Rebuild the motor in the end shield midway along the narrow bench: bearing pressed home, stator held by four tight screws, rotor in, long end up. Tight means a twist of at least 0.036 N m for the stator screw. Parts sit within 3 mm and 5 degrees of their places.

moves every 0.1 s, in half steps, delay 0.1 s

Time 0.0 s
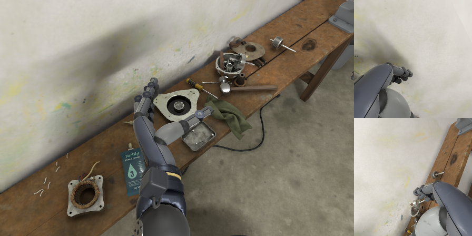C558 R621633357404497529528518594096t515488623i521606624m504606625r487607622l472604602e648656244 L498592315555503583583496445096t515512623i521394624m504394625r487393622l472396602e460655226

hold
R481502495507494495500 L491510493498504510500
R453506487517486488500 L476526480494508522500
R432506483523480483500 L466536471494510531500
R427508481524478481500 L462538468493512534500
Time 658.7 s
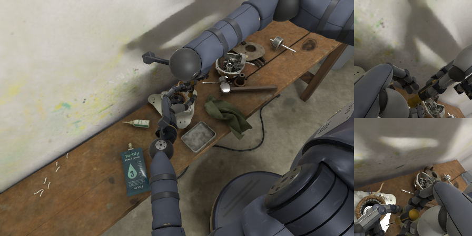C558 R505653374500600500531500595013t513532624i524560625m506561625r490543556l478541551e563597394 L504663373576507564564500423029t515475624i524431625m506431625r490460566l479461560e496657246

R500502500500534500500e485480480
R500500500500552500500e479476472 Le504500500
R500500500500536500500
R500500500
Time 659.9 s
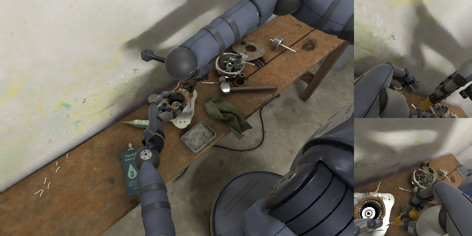C558 R505653374500600500539500592012t520533624i524559625m506560625r490543556l478541551e561591392 L492662363577512563563505422034t515478624i524429625m507429625r490460566l479461560e495653239

R502484499 L477496473502510536500
R502468499500496500500t498507498i499497499 L484496478503510538500
R502466499503484503500 L487496480503510538500
R504476498507472506500 L486496478502510536500
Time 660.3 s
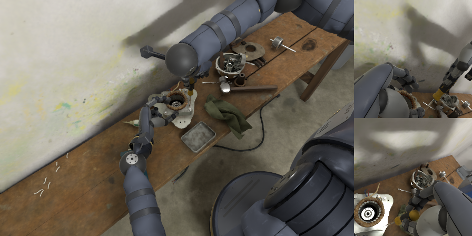C558 R505648374499600501535499594013t518532624i523559625m506561625r490543556l478541551e562588393 L488662358575532558553523418034t515478625i524429625m507429625r490460566l479461560e493650236

R506486498507464506500 L488496477502510536500
R506490498507464506500e518492521 L488496477502510536500
R504492498507464506500t498507498r500500501e518502523 L488496477502510536500
R503494497507464506500e521498524 L486498478503510538500
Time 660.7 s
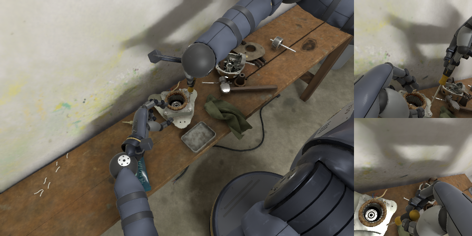C558 R506645373493600505509495600013t518532624i523559625m506561625r490543556l478541551e566586397 L485662352568551553539537415034t515478625i524429625m507429625r490460566l479461560e491646233

R506494498508464508500 L487498480503510538500
R506494498508462508500e524472520 L489498479501510537500
R506496498507462506500 L490496476501510537500
R506494498507464506500t498508498i500498499m500495498 L490498476502510536500
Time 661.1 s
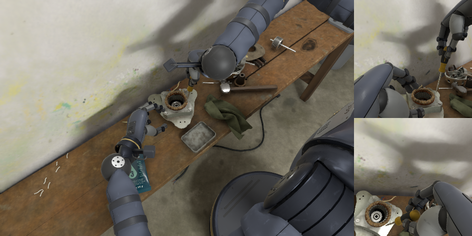C558 R506644373487599508481489598013t517532624i523559625m506562625r490543557l478541551e571581401 L482663347555567549521546414034t515478625i524429625m507429625r490460566l479461560e490642230

R505496496508464508500 L488498477502510536500
R504496498508464508500 L489498479502510536500
R504498498507464506500 L489496479502512536500e493476483
R504496498507464506500e530500524 L491498480503512538500
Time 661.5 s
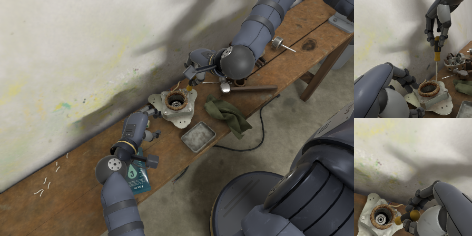C558 R507644372479597509457483588013t516532624i524559625m507562625r490543557l478541551e576579406 L479663342539579547501551414034t515478625i524429625m507429625r490460566l479461560e489638227

R506496498508462508500 L496496480505510537500
R506498499508462508500 L499494483506510534500
R506498499507464506500 L502492488506512534500
R504496498507464506500e538490523 L505492491507512536500
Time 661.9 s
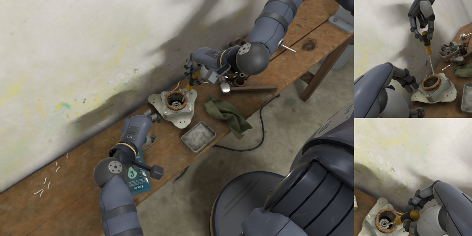C558 R507643372473596508435476572013t516532624i524559625m507562625r490543557l478541551e584579412 L477662339520585548480552417034t515478625i524429625m507429625r490460566l479461560e489635223

R504496498506464508500 L507492491509512535500
R504496498505466507500 L508492492507512532500
R504500498503478503500 L505494496504508520500
L502498499
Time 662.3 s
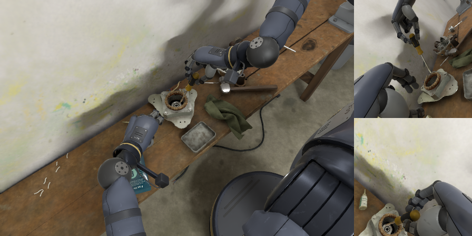C558 R508642372467594505422470554013t516532624i524559625m507562625r490543557l478541551e591578416 L478660337505586552462549422034t515478625i524429625m507429625r490460566l479461560e490634221

R500500500
L500500500500500500500
R500498500501498502500 L502498499501500502500
R503498501503484503500 L506494498504506515500
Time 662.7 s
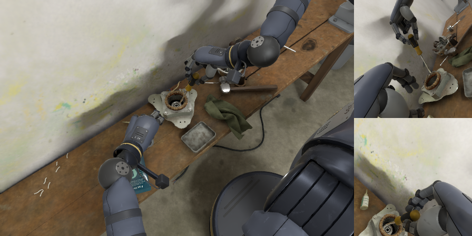C558 R508642372467594505421469553013t516532624i524559625m507562625r490543557l478541551e591579416 L478660337504585552462549422034t515478625i524429625m507429625r490460566l479461560e491634220

R504498500506470504500e535494516 L509492496507510527500
R504498500508464508500 L512490497510512533500
R506496498506464508500 L512490497510514535500
R506498498505464507500e544498516 L512490497510514535500
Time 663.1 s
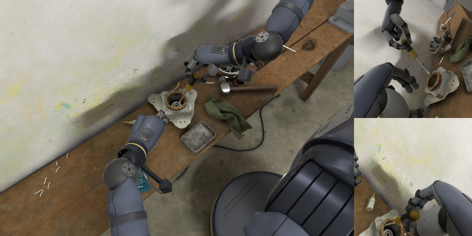C558 R508642371462593501412464532013t516532624i524559625m507562625r490543557l478541551e600579420 L480658337490581558445544429034t515478625i524429625m507429625r490460566l479461560e492634218

R504496500507462506500 L512490497509512535500
R503496501508462508500 L514492498509512535500e508494488
R504496500508464508500 L515490500510512535500e509496490
R504498500507464506500t499509497m500493497r500500499 L519492503510514533500
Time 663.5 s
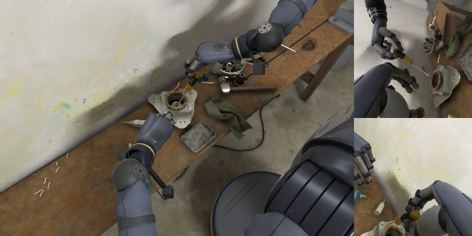C558 R509641371458591495409458504013t516532624i524559625m507562625r490543557l478541551e608578422 L482656337475572565428531438034t515478625i524429625m507429625r490460566l479461560e494633216

R502498499507464506500t499508498i499499500 L523492508510514533500
R502498499507464506500 L528490514510514535500
R503496501508462508500t499507498m500494498 L534490518510512535500
R504496500506462508500 L537490521510512535500
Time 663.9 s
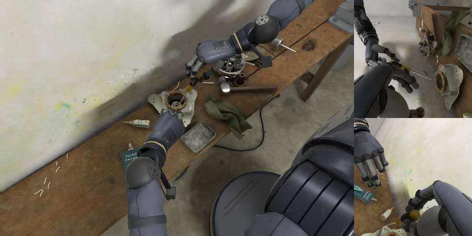C558 R509641371456589488414455477013t516532624i523559625m507562625r490543556l478541551e613578423 L487654340465559573417516447034t515478625i524429625m507429625r490460566l479461560e495635216

R504498500505464507500 L538490523508512534500
R502498499507464506500 L536490524510514533500
R502496499507464506500 L535490522510514535500
R502496499507462506500 L535490522510514535500
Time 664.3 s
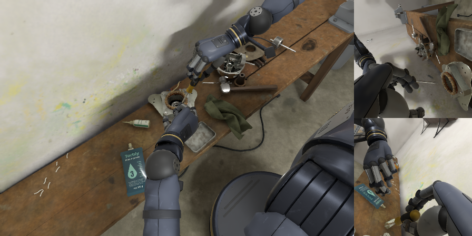C558 R510640370456588481426453453013t516532624i523559625m507562626r490543556l478541551e614577423 L495651345459544580410496456034t515478625i524429625m507429625r490460566l479461560e494637219

R502496499507462506500 L536490524510512533500
R502498499507464506500 L536490524510512533500
R502498499507466506500 L536492524510514535500
R502498499504478505500 L535492522509514535500
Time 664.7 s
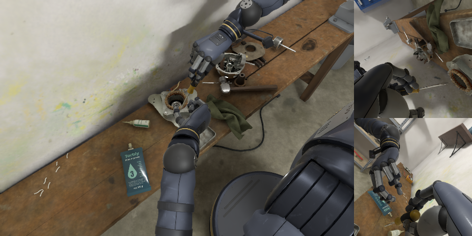C558 R511640370459587474444453432013t516532624i523559625m507562626r490543556l478541551e611577423 L502648351458527587410476464034t515478625i524429625m507429625r490460566l479461560e495643224

L535490522509514535500
L535490522510514533500
L532492523509512531500
L521494528507508525500e507530536
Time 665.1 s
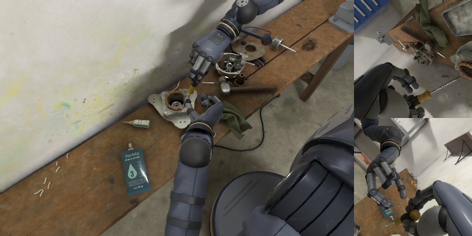C558 R511640370459587473446453430013t516532624i523559625m507562626r490543556l478541551e611578423 L510646356462510592415456470034t515478625i524429625m507429625r490460566l479461560e496649231

L508496529504506515500e504526535
L502500519
L501500506
L500500500500500500500
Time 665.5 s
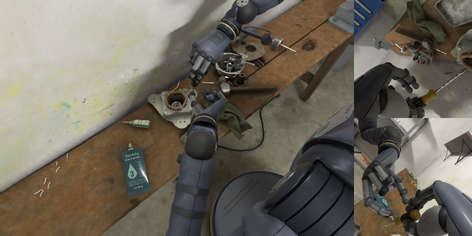C558 R511640370459587473446453430013t516532624i523559625m507562626r490543556l478541551e611578423 L511645360464506593418451471034t515478625i524429625m507429625r490460566l479461560e496653236

hold
L498500501
L495502509498498496500
L493502518499498494500
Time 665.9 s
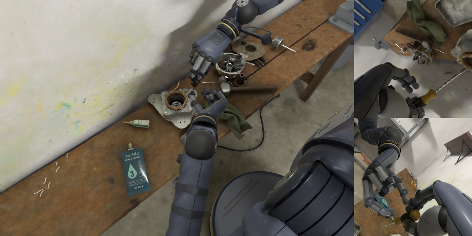C558 R511639370459587473446453430013t516532624i523559625m507562626r490543556l478541551e611578423 L510645361463506593418451471034t515478625i524429625m507429625r490460566l479461560e496653237

L492502523499498494500
L492502523
Ri500499500m499493497 L493502520
L492500517
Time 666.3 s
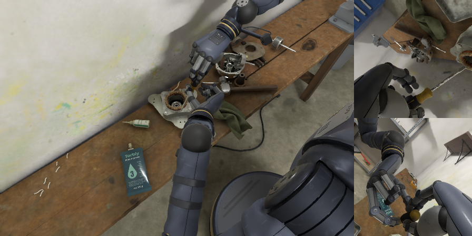C558 R511640370459587473446453430013t516532624i523559625m507562626r490543556l478541551e611578423 L509646365462508592417453470034t515478625i524429625m507429625r490460566l479461560e496655242

L496500511
hold
hold
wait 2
Lt500495500i500505500m500505500
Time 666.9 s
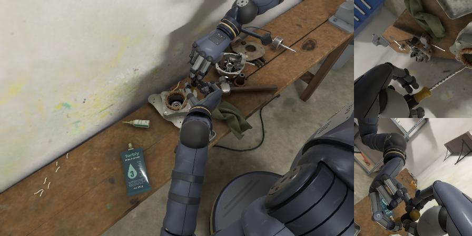C558 R511639370459587473446453430013t516532624i524559625m506562625r490543556l478541551e611578423 L508646367463508592417453470034t515478625i524429625m507429625r490460566l479461560e495655243

Lt500494500
Lt500494500i500505500m500505500
Lt500495500i500506500m500506500
Lt500495500i500505500m500506500
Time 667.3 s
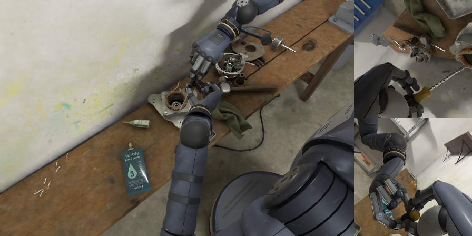C558 R511639370459587473446453430013t516532624i524559625m506562625r490543556l478541551e611578423 L508646367463508592417453470021t515472625i524435626m507435626r490460566l479461560e495655243

Lt500496500i500506500m500506500
Lt500499500i500506500m500501500
Lt500498499i500502499m500502499
Lt501494498i499502499m500503498r500500498l500499498
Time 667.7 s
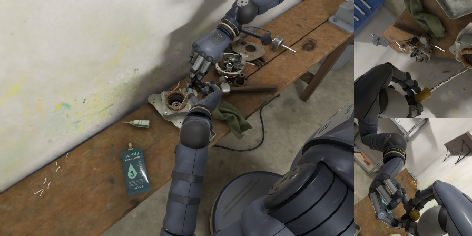C558 R511639370459587473446453430013t516532624i524559625m506562625r490543556l478541551e611578423 L508646367463508592417453470017t515471625i524440626m507438626r490460566l479461560e495655243

Lt501493498i499501499r500500497
Ll500500497
Lt501495499r500500497l500500498
hold
hold
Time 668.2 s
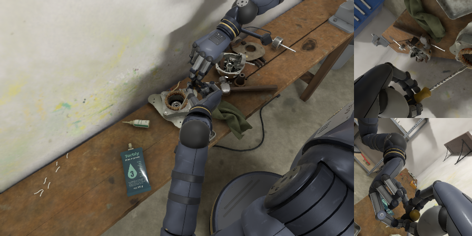C558 R511640370459587473446453430013t516532624i524559625m506562625r490543556l478541551e611578423 L508646367463508592417453470016t515470624i524439626m507438625r490460562l478460556e495655243

Rt499504499m500497499 Lr500499499l500499499
Rt500499500i500499500m500499500
Rt500498500i500502500m500501500
Rt500497500i500503500m500503500
Rt500497500i500505500m500504500
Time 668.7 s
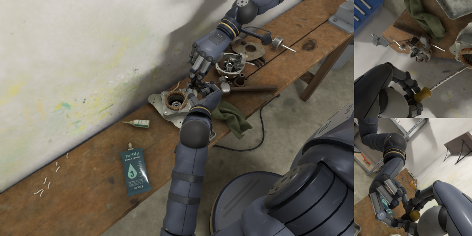C558 R511639370459587473446453430016t516530624i524560625m506563626r490543556l478541551e611578423 L508646367463508592417453470016t515470624i524439626m507438625r490459561l478459555e495655243

Rt500493500i500510500m500508500r500499502l500499501
Rt500493500i500509500r500497503l501498505
Rr500498506l500499504
Rr500499504l500499503
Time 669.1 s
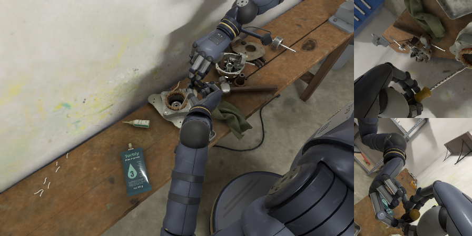C558 R511639370459587473446453430032t515524624i524570625m506571626r490541559l478540553e611578423 L508646367463508592417453470016t515470624i524439626m507438625r490459561l478459555e495655243

Rl500500502
Rr500500502
Rr500500502l501500502
Rr500500502
Rr500500502l500500502
Rr500500502l500500502 Lt499495499
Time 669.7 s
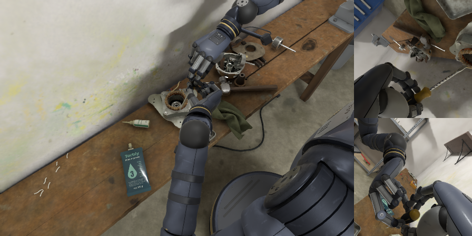C558 R511639370459587473446453430034t515522624i524571625m506572626r490540564l479539557e611578423 L508646367463508592417453470016t515470624i524439626m507438625r490459561l478459555e495655243

R505490502r500500502 L501502508496496495500
R511474506e518488501 L502506521487490486500
R523460514 L505508533482486477500
R536454524497502499500 L505508537480484474500
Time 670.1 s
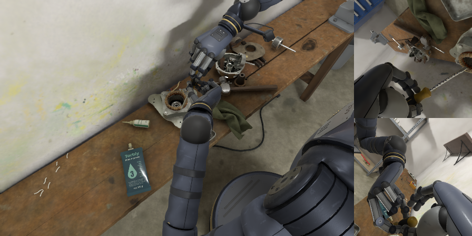C558 R513635371459587473446453430034t515522624i524571625m506572626r490540566l478539559e614575423 L508648370458519589414459468016t514470624i524439626m507438625r490459561l478459555e497659251

R554460535497508497500 L505508537480482474500
R576476546493516494500 L505508537480482474500e519522579
R590488553491520493500 L505508537481484476500e518516577
R594492558491520493500 L505510537481484476500
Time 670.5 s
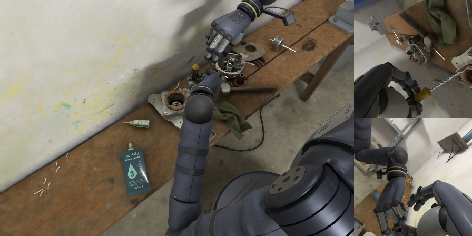C558 R528629381458587473438452439034t515522624i524571625m506572626r490540566l478539559e634571423 L509650378453539579412471462016t514470624i524439626m507438625r490459561l478459555e501664268

R594494558491520493500 L502510536478484475500
R593494556490520491500e621524477 L502510536480484474500
R585494551491518493500e613540474 L502508536481482476500
R574496545493516494500e590544472 L505510537481482476500
